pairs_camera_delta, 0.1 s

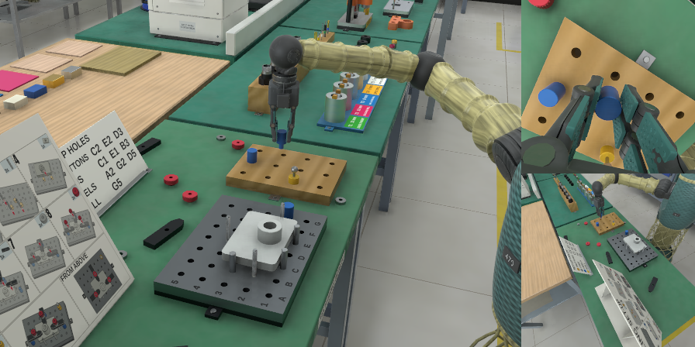R 59 -113 1681, -3 88 48, 100 6 -5, 25. Base. Camera 815, 3 -88 -48

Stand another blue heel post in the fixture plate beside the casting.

position x=-13 y=+7 z=-31 rotation rx=+0.0 ry=-3.1 rz=-1.8 grip=-6 | base forward=+0 left=+0 turn_left=+0.0
